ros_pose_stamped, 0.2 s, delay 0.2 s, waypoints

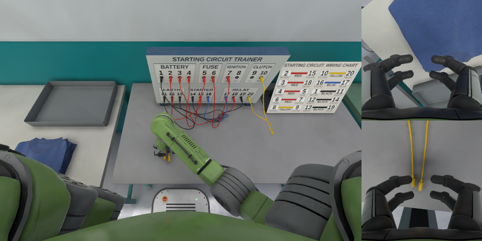R 340 64 863, -7 -1 -100, 22 -98 0, 33, tips 19 -25 131, 18 24 130, -18 24 131, -18 -24 131. L 247 643 977, 7 -3 -100, 44 90 0, 33, tips 18 25 131, 18 -24 131, -18 -24 131, -18 24 131. Base. Head 0 60. Camera 98 3 1596, 50 0 -87, 0 -100 0
right_pose: {position: {x: 0.3403, y: 0.0642, z: 0.8626}, orientation: {x: 0.993, y: 0.110, z: -0.034, w: 0.004}}
right_gripper: {position: 0.0329}
right_thumb: {thumb_x: 0.0186, thumb_y: -0.0247, thumb_z: 0.1308}
right_index: {index_x: 0.0184, index_y: 0.0242, index_z: 0.1304}
right_middle: {middle_x: -0.0184, middle_y: 0.0245, middle_z: 0.1306}
right_ring: {ring_x: -0.0184, ring_y: -0.0243, ring_z: 0.1306}
left_pose: {position: {x: 0.2473, y: 0.6433, z: 0.9773}, orientation: {x: 0.228, y: 0.973, z: -0.009, w: 0.036}}
left_gripper: {position: 0.0327}
left_thumb: {thumb_x: 0.0183, thumb_y: 0.0246, thumb_z: 0.1306}
left_index: {index_x: 0.0184, index_y: -0.0241, index_z: 0.1306}
left_middle: {middle_x: -0.0184, middle_y: -0.0245, middle_z: 0.1308}
left_ring: {ring_x: -0.0184, ring_y: 0.0243, ring_z: 0.1310}
base: {forward: 0.0000, left: 0.0000, turn_left: 0.000}
head: {pan: 0.001, tilt: 1.047}

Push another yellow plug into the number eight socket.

right_pose: {position: {x: 0.3386, y: 0.0641, z: 0.8593}, orientation: {x: 0.993, y: 0.109, z: -0.032, w: -0.014}}
right_gripper: {position: 0.0321}
right_thumb: {thumb_x: 0.0186, thumb_y: -0.0222, thumb_z: 0.1308}
right_index: {index_x: 0.0184, index_y: 0.0227, index_z: 0.1304}
right_middle: {middle_x: -0.0184, middle_y: 0.0230, middle_z: 0.1306}
right_ring: {ring_x: -0.0184, ring_y: -0.0229, ring_z: 0.1305}
left_pose: {position: {x: 0.2471, y: 0.6431, z: 0.9774}, orientation: {x: 0.228, y: 0.973, z: -0.009, w: 0.036}}
left_thumb: {thumb_x: 0.0183, thumb_y: 0.0250, thumb_z: 0.1306}
left_index: {index_x: 0.0184, index_y: -0.0242, index_z: 0.1305}
left_middle: {middle_x: -0.0184, middle_y: -0.0246, middle_z: 0.1307}
left_ring: {ring_x: -0.0184, ring_y: 0.0244, ring_z: 0.1309}
base: {forward: 0.0000, left: 0.0004, turn_left: 0.000}
head: {pan: 0.010, tilt: 1.040}
